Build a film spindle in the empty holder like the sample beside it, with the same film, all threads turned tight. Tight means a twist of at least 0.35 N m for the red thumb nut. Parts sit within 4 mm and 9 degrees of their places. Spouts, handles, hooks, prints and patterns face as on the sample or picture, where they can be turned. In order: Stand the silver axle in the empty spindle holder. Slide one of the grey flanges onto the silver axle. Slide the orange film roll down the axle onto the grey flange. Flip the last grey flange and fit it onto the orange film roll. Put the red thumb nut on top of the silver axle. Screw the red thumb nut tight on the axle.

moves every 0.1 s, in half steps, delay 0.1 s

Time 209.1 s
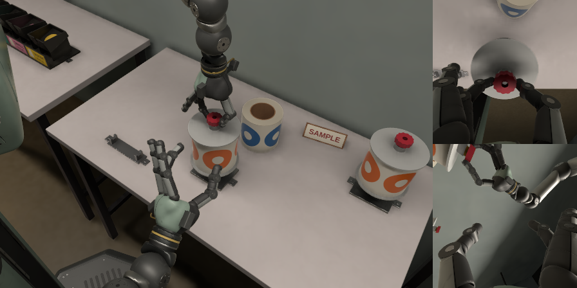C548 R490643367537458583427431497084t500449645i523599633m500550647r477602629e410631260 L498663419500600500575500434032t500526644i523416643m500476646r477416643e449555463

hold
Li500503501m500545474r500502501
hold
Lr500504502
L497494501498514499500
L497494501498538499500
L497494501501550498500e502476492
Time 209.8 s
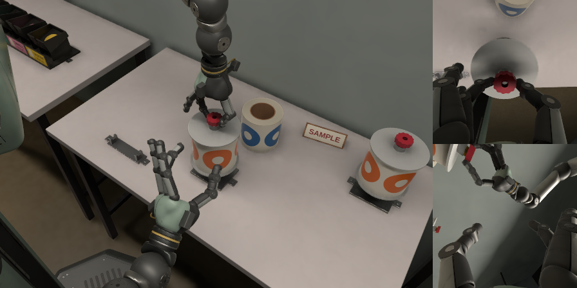C548 R490643367537458583427431497084t500449645i523599633m500550647r477602629e410631260 L498663419500600499570500429032t500526644i523422645m500476646r477420644e449555463

L498494499501546498500
L498494499501534498500
hold
hold
L499494502498504499500
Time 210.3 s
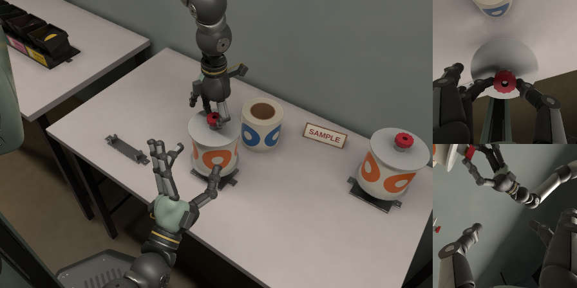C548 R490643366537458583427431497084t500449645i523599633m500550647r477602629e410631260 L498663419500600500548500412033t500526644i523422645m500475646r477420645e450551461

hold
hold
L499494502499532497500
L499494502499562497500
L500494500501564498500
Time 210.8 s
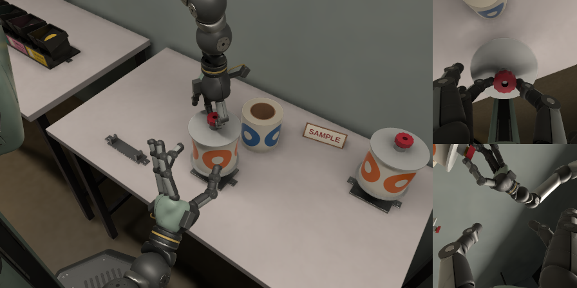C548 R490643367537458583427431497084t500449645i523599633m500550647r477602629e410631260 L498663419500600500535500406033t500526644i523422645m500475646r477420645e450551461

L498496499501554498500
L496496498499534497500
hold
hold
L496496500500500500500t500476491m500536484r500501500
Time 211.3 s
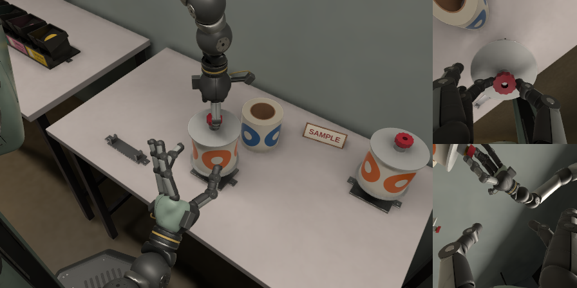C548 R490644367537458583427431497084t500449645i523599633m500550647r477602629e410631260 L498663419500600500505500400032t500526644i523422645m500476646r477420645e451548459

L497496501500496500500t500492498m500513497
L498496499498496499500t500501500m500500501r500499500
L497498501498496499500m500500499r500499500
L497498501498496499500m500500499
L497496501500496500500t500500499
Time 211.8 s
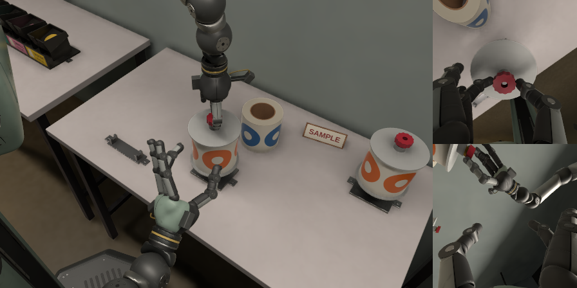C548 R490643366537458583427431497084t500449645i523599633m500550647r477602629e410631260 L498663419500600500511500401037t500528644i523422645m500473646r477420645e450548459

L497478501t500502500m500499500
L497458501t500507500i500492496m500494500r500493496
L492444507501500498500t500512500i500486492m500489500r500487492
L485442517t500511501i500486492m500489501r500483489
L473452543503500495500i500487492r500487491
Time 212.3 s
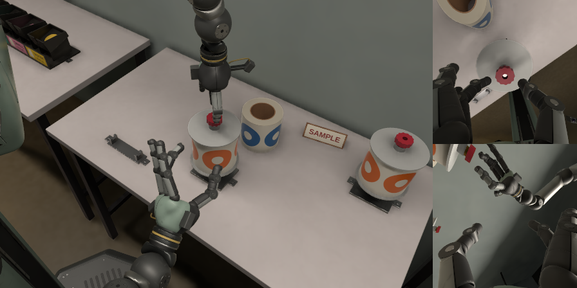C548 R490644366537458583427431497084t500449645i523599633m500550647r477602629e410631260 L498654420501600500512500401051t500535644i523413640m500466646r477412640e448543461

L460468565504500491500i500490493m500497500r500490492
L453476580505500489500i500491493r500494495
L451480585505500489500i500494495r500496496e433472561
L451482581505500489500t500501500i500496497r500497498
L454482573505500489500i500498498
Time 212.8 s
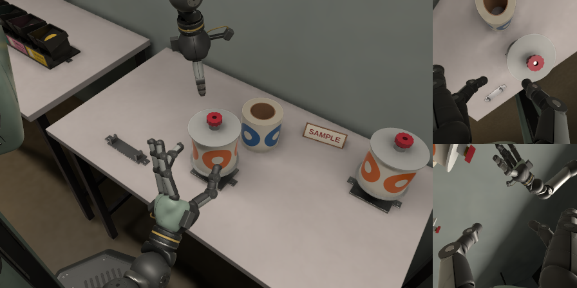C548 R490643367537458583427431497084t500449645i523599633m500550647r477602629e410631260 L487646439510599504512503401061t500540645i523399630m500461646r477399630e434535475

L464486558504500491500i500499499
L473490543504500495500e458504533
L483494525504500497500e473514525
L494496513e486514515
hold
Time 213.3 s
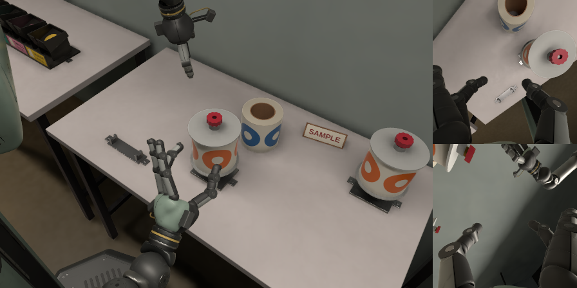C548 R489644367537458583427431497084t500449645i523599633m500550647r477602629e410631260 L480643452516598507512505401062t500541645i523398629m500461646r477397629e419534487

hold
L496500498
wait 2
L498498499
hold
L499500497
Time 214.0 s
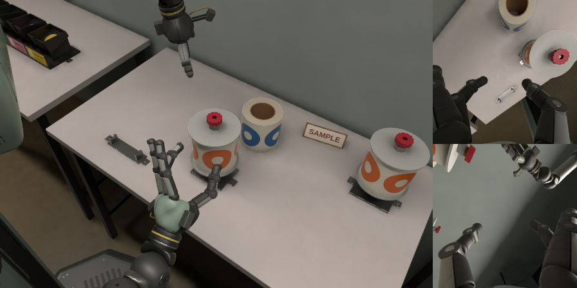C548 R490643367537458583427431497084t500449645i523599633m500550647r477602629e410631260 L480643452516598508512506401062t500541645i523398629m500461646r477397629e419535488

hold
hold
hold
hold
hold
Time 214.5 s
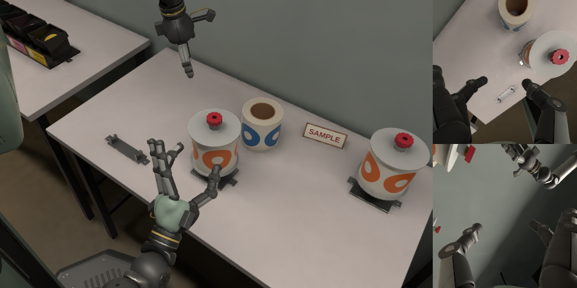C548 R490643367537458583427431497084t500449645i523599633m500550647r477602629e410631260 L480643452516598508512506401062t500541645i523398629m500461646r477397629e419535487

hold
hold
hold
hold
hold
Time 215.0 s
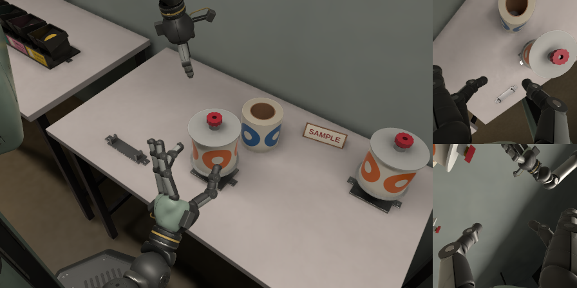C548 R490643367537458583427431497084t500449645i523599633m500550647r477602629e410631260 L480643452516598508512506401062t500541645i523398629m500461646r477397629e419535487

done
